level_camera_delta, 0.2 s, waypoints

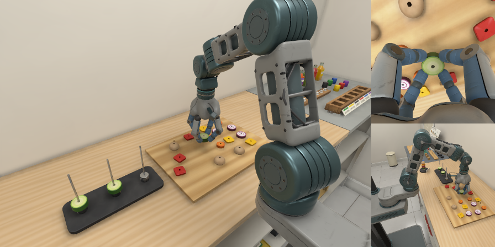R 65 446 650, 0 100 0, -82 0 58, 35, tips 0 -28 157, 27 0 157, 0 26 157, -26 0 157. Base. Camera 516, 0 52 86, 100 1 0

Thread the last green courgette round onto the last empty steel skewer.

R500498500500500500485t500511496i481500492m500482493r519500492 B500500500
